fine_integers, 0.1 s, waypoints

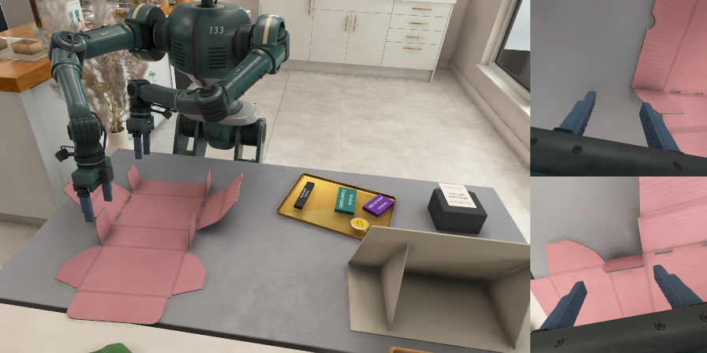R 598 -104 101, 13 2 -99, -98 -16 -13, 92. L 284 -156 76, 30 6 -95, 94 15 31, 60. Base. Camera 1240 472 720, -81 -18 -56, -23 97 3
59818,-10446,10109,-23181,19661,-1265,9156,28410,-15623,7556,18933,22284,3584,6031,0,0,0

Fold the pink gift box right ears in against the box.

59818,-10446,6109,-23278,19578,-1256,9156,29012,-15992,4556,18996,22193,3553,6031,-23,-34,0
